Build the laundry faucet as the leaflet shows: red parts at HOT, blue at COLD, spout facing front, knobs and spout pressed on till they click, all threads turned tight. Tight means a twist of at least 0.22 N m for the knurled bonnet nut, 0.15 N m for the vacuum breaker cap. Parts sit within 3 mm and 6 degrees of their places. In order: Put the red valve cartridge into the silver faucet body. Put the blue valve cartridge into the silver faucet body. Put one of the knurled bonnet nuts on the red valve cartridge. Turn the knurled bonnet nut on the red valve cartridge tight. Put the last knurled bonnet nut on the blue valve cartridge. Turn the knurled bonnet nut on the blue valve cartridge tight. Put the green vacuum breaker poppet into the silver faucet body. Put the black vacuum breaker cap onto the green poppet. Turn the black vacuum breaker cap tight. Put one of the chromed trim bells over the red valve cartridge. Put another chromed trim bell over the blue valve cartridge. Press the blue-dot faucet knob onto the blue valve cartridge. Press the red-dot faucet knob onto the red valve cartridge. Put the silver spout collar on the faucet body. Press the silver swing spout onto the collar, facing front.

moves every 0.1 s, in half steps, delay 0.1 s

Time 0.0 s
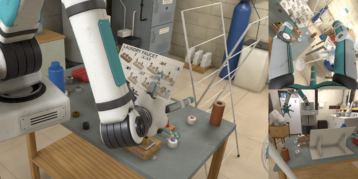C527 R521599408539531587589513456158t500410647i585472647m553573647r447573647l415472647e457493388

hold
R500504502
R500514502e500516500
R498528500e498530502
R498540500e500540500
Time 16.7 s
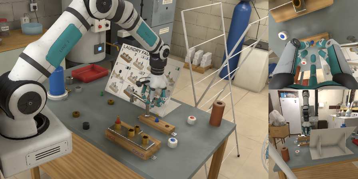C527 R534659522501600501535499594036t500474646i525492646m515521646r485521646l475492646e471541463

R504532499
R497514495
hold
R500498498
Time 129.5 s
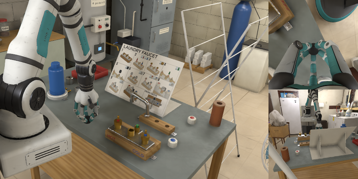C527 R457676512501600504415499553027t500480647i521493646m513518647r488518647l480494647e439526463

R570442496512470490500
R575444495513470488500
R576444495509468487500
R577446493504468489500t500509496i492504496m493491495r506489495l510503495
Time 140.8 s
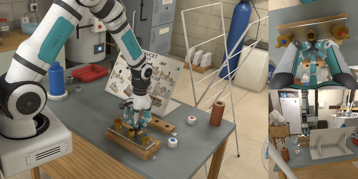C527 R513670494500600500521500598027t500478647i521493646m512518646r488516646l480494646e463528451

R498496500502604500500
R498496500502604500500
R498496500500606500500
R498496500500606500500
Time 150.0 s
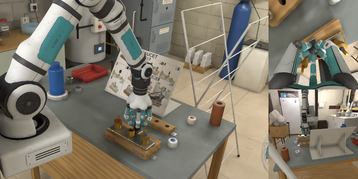C527 R513669493500600500439500421026t500478647i520494647m512517646r488517646l480493646e463528451

R498500498502498500500m500501500r499501500
Rt500499500m500501500l499500500
R498500498500486500500i500500499m501501500r499501500l498500500
R498500498500470500500t500498500i502499500m501502500r498502500l497499500
R500500498500442500500t500496500i504498500m503504500r497504500l495498500
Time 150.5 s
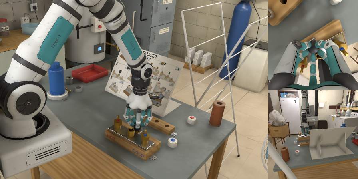C527 R513669493500600500441501419029t500477647i522493647m513518646r487518646l479492645e463528451

R500498498500414500500i504498500r498503500l497499500
R500498498500400500500r499501500
R498498498500396500500r500501501l500500501
R498498498500394500500t500500499r500501501l499500501
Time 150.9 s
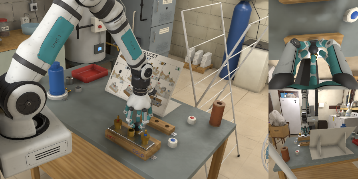C527 R513669493500600500497500400037t500473647i526491647m516522646r485521646l475491645e463528451

R500498498500396500500r499501501
R501498496500396500500
R501498496502396500500
R500498498502396500500
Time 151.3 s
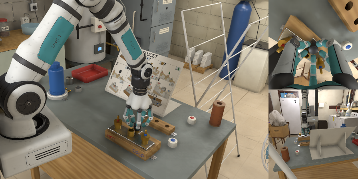C527 R513670493500600500569500428038t500473646i527491647m516522646r484522647l475491646e463528451

R498498498500396500500
R498498498500396500500
R500498498500396500500
R501498496500396500500
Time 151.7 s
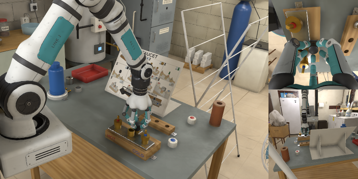C527 R513669493500600500600500498039t500473646i527491647m516522646r484522647l475491646e463528451

R499498496500394500500
R498498498500394500500
R500498498500396498500
R500498498500396498500
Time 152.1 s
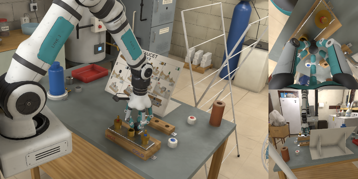C527 R513669493500600500571500570039t500473646i527491647m516522646r484522647l475491646e463528451

R498498498500396500500
R498500498500396500500
R500500498500396500500
R501498496500396500500
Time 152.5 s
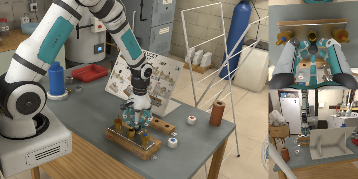C527 R513669494500600500501500600039t500473646i527491647m516522646r484522647l475491646e463528451

R501498496500396500500
R498498498500396500500
R498498498500398500500
R500500498500422498500
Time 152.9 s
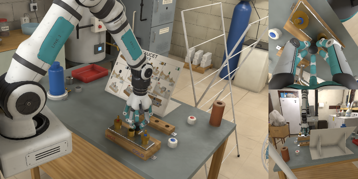C527 R513669493500600500430500571039t500473646i527491647m516522646r484522647l475491646e463528451

R500504498500452498500
R498504498500478500500
hold
hold
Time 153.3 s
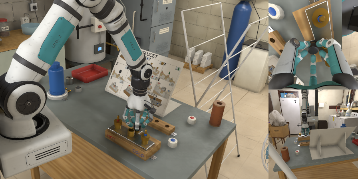C527 R513670494500600500407500537039t500473646i527491647m516522646r484522647l475491646e463529451

Ri498501500m500499500r501499500l500501500
Rt500504500i495502500m498496500r503496500l503502500
R501498496500502500500i495502500m497496500l504502500
R501498496500506500500t500504500i494502500m497496500r503496500l504501500
R500498498500518500500t500504500i494502500m497496500r503496500l504501500
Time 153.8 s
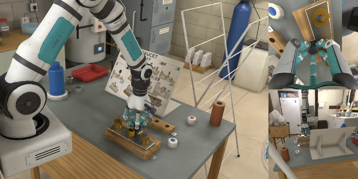C527 R513670493500600500407500537033t500476646i523493647m515520647r486519647l476493646e463529451

R498498498500534500500t500504500i494502499m497496500r501499499l505501500
R498498498500564500500t500501499i496501498m498498499r502497498l502500499
R498500498502590500500t500504497i492503495m496495496r504493496l506502496
R500500498502602500500t500507496i488504493m493491494r507489494l511503494
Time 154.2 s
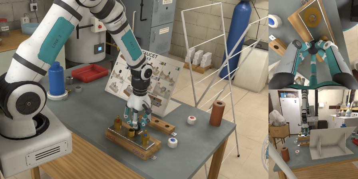C527 R513670493500600500421500562029t500477647i521493648m513517647r487519647l478493647e463529451

R500498498500606500500t500508496i487505493m493491494r508489494l513504494
R500496498500606500500
R501496496500604500500r507489494
R499496496500604500500l512503494
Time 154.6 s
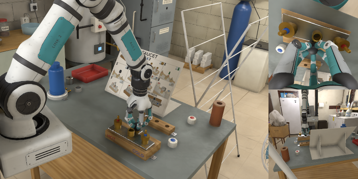C527 R513670494500600500488500599027t500478646i520493647m513516646r488517646l479493646e463529451

R499496496500606500500m492492494
R499496496502606500500
R499496496502604500500
R499496496500604500500
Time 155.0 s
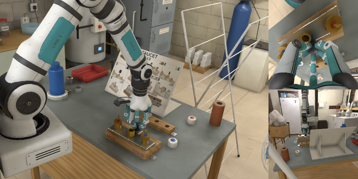C527 R513670494500600500562500578027t500478646i520494647m513517646r488518647l479494646e463529451

R499496496500606502500
R499496496502606500500
R499496496500604500500
R499496496500588500500
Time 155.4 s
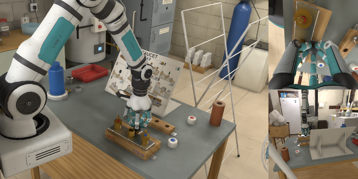C527 R513670494500600500598500520027t500478646i520494647m513517646r488518647l479494646e463529451

R499496496500548500500r506488493
hold
R498496498500502500500
hold
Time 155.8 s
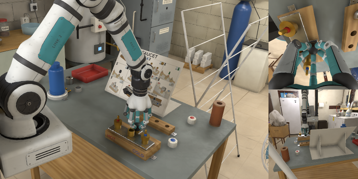C527 R513671494501600500595499470027t500478646i520494647m513517646r488518646l479494646e463529451

hold
R499496496502504500500t500508496i485505492m491489493r507486493l514504493
R499496496502514500500t500510495i482506490m489487491r509484491l517505491
R499496496500532500500t500511495r509484490l517505490
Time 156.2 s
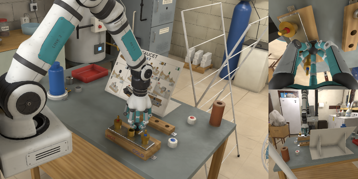C527 R513671493500600501594500467027t500478646i520494647m513517646r488517646l479494646e463529451

R498496498500546500500i481506489m489487491
R498496498500552500500
R498496498500556500500
R498496498500556500500
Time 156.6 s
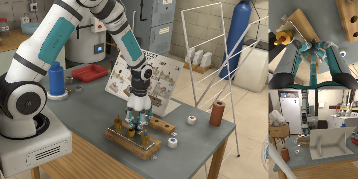C527 R513671493501600500578500437026t500479646i520494647m513516646r488517646l479494646e463529451

R498496498502554500500
R498496498502554500500
R498496498500556500500m488487491r507483490l517504491
R498496498500556500500
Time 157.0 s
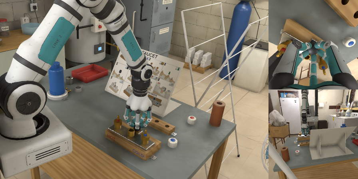C527 R513671493500600501551500414026t500479646i520493647m513516646r489518646l480494646e463529451

R498496498500556500500i482509489m487488491r506482490l517503491
R498496498500556500500
R498496498500556500500m485489491l517501491
R498496498500556500500i483512489l517499491
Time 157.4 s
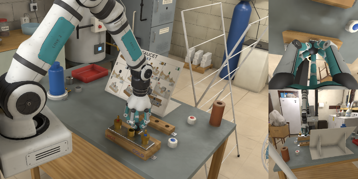C527 R513671493500600500506500400026t500479646i519490647m516514646r489517646l479496646e463529451

R498496498500556500500i484513489m482491490
R498496498500556500500i484515489l518497491
R498496498502556500500i485517489r505481490l518496491
R498496498502556500500i485517489m481493491r504480490l519495491
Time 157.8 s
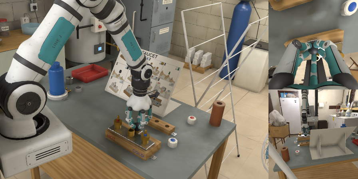C527 R513670493500600500466500406026t500479646i519491646m515514645r490518646l479497645e463529451

R498496498500554500500
R498498498500500500500i486516490r501478490l518500491
hold
Ri486517490m482492491
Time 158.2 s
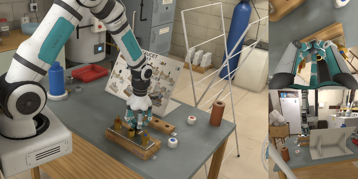C527 R513670493500600500452501412026t500479646i518492646m514516646r489518646l480491646e463529451

hold
Rl517504491
Ri486513490m485490491r507482490
Rt500505498i493506496m493495496r503491496l508502496
R498498498t500499500i500499500m500499500r500499500l500499500
R498496498m500501500r499500500
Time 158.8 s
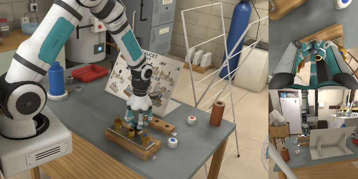C527 R513670493500600500453501412027t500479646i519493646m514516646r487518647l480492646e463529451

R498496498i501500500r499500500l500499500
R498496498t500500499m499501500l500499500
R498494498t500499499i501501499m500502499r499501499l499499499
R498486498t500494500i505499499m502505499r496504499l495498500
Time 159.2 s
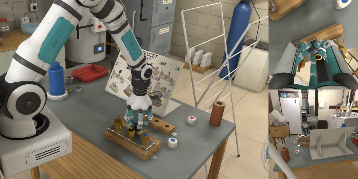C527 R513670494500600500452501412030t500477646i521491647m515517647r486519647l479491646e463529451

R498472498t500490500i511498499m505510499r495507499l491498500
R498462500503498496500t500488501i513497500m506510501r493509500l488498501
R497458504508492491500t500488501i513497501m507510501r493510501l487498501
R492460511513486486500m505507501
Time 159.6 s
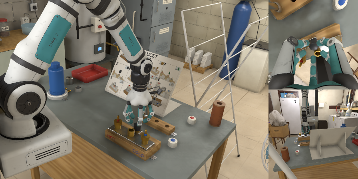C527 R513664494502600502454503411050t500466646i531489646m520526646r481526646l469489646e460526449

R485464522516484483500r497505500
R482468531516482481500
R478470536516480479500
R475474542516478479500i501500500
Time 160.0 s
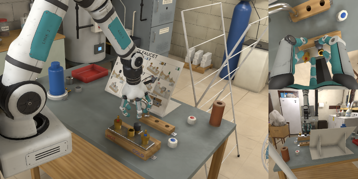C527 R510656500515598514467518408063t500460647i537488647m524532647r477532647l462487647e452520444

R473478544518480481500
R469486543520482482500
R466494538520484482500
R460502537522486480500
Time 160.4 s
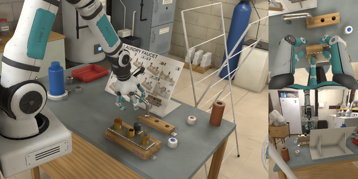C527 R504653511526592530485534407064t500460647i538488647m524532647r477532646l462487647e445518442

R453510533526486481500
R444516534526482481500
R438518535524480480500
R435514538520476482500
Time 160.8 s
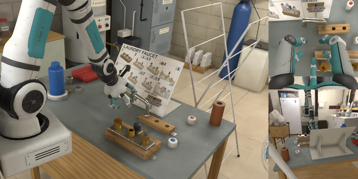C527 R494655519534580549502551414064t500460647i538488647m524532647r477532646l462487647e442518444

R435510540518474481500
R432510544516472481500
R431508547514470482500
R428504553512468482500
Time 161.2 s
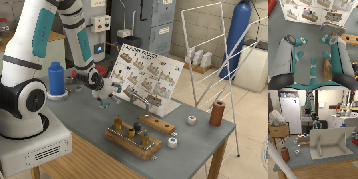C527 R481657528535570563523559422064t500460647i538488647m524532647r477532647l462487647e441520452

R425502558509466484500
R425500560507466485500
R427498561505468485500
R441498549503474486500
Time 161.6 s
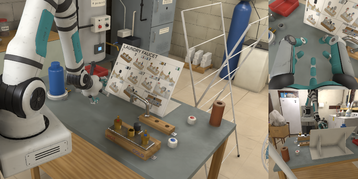C527 R463658544525560576551558437064t500460647i538488647m524532647r477532646l462487647e438524461

R461498531500482490500
R481496515499488494500
R493498503
hold
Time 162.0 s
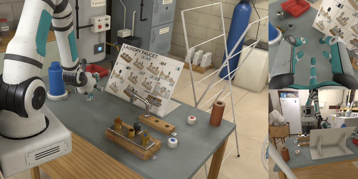C527 R456658550520559578563554444064t500460647i538488647m524532647r477532646l462487647e434526465

hold
hold
B502503500
B507512500
B514524501
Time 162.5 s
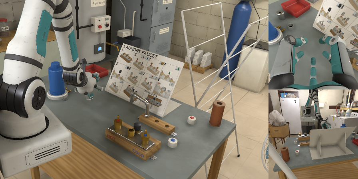C527 R456658551519559578563554444064t500460647i538488647m524532647r477532646l462487647e435526465

B521536501
B526544501
B529550501
B530552502
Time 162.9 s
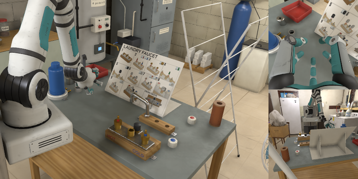C527 R453658567519559579563554444064t500460647i538488647m524532647r477532646l462487647e432526482

B530552502
B528548501
B525542501
B520533501
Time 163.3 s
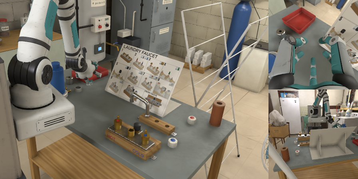C527 R449658594519559578563554444064t500460647i538488647m524532647r477532647l462487647e429526507

B513522501
B506510500
hold
hold
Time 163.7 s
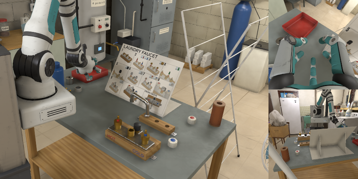C527 R447658605519559578563554444064t500460647i538488647m524532647r477532647l462487647e427526519

hold
hold
hold
hold
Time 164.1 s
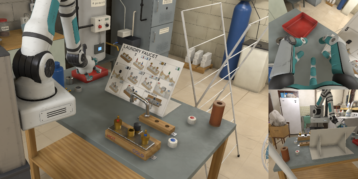C527 R447658605519559579563554444064t500460647i538488647m524532647r477532647l462487647e427526519

hold
R494500501496498499500
R486504507490494498500
R471508521486488499500
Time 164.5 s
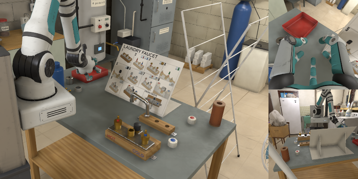C527 R447658605518560578563553444064t500460647i538488647m524532647r477532646l462487647e427526519

R455514532482486498500
R447514538478484498500
R447512538474482499500
R450506537472482498500
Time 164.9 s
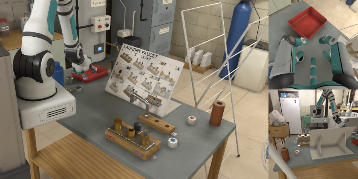C527 R438662612512570571570545444064t500460647i538488647m524532647r477532646l462487647e424527521

R452502535471484500500
R452498535471486502500
R455494532469488502500
R456492526465488499500
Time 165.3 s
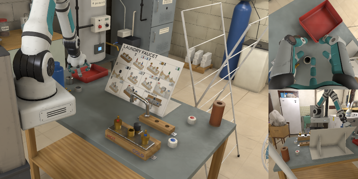C527 R428663620504584555576532444064t500460647i538488647m524532647r477532646l462487647e420529525

R455496522466484497500
R462498517468482498500
R467502512468482498500
R471504511468480498500
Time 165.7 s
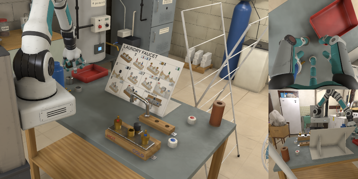C527 R418663625501595532583517447064t500460647i538488647m524532647r477532646l462487647e417534530

R476508509468480498500
R480514506468482498500
R487522502472484498500
R494532499482490498500
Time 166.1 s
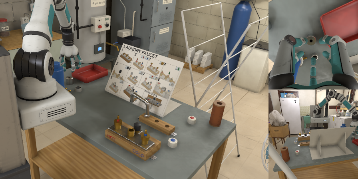C527 R413666627500600508590504457064t500460647i538488647m524532647r477532646l462487647e414543539

R498536498494496499500
R500524498
hold
hold
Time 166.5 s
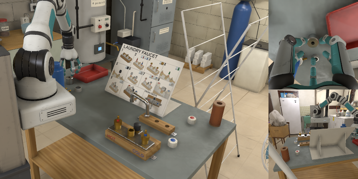C527 R412673627500600500592500461064t500460647i538488647m524532647r477532646l462487647e414549544

hold
R496512501
R493528505
R493538503
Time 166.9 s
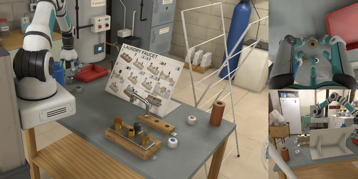C527 R412675628500600500592500461064t500460647i538488647m524532647r477532646l462487647e414550545

R496538501
R498532500
R498522498
R499510496
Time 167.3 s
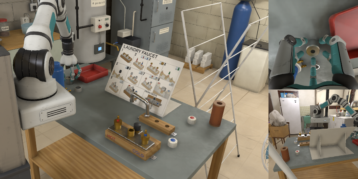C527 R411683629500600500592500461064t500460647i538488647m524532647r477532646l462487647e413556548

hold
hold
hold
Rt500504500i496501500m497497500r502497500l504502500
Rt500505500i495502500m497496500r503496500l506502500
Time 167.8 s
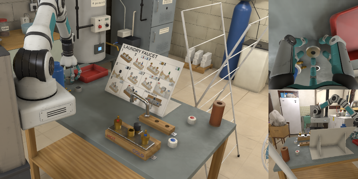C527 R411684628500600500592500461064t500460647i538488647m524532647r477532646l462487647e413557549

Rt500505500i495502500m497496500
Rt500505500i495502500m497496500r503496500l506502500
Rt500505500i495502500m497496500r503496500l506502500
Rt500505500i495502500m497496500r503496500l506502500
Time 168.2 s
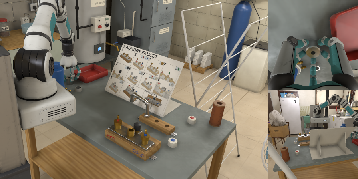C527 R411684628500600500592500461052t500467647i532490647m520527647r480528647l469490647e413556549

Rt500505500i495501500m497496500r503496500l506502500
Rt500505500i495501500m497496500r503496500l506502500
Rt500503500i499500500m499499500r503496500l501501499
Rt500502499i497501499m498498499r501499499l504501498
Rt500505497i492502496m495494496r503495497l509503496
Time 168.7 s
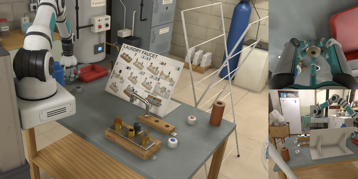C527 R411684628500600500592500461043t500471647i528491648m518524647r483524647l473491648e413556548

Rt500508496i487504494m492490494r506491495l513504494
Rt500510496i486504494m492488494r507489495l515505494
hold
R500488498
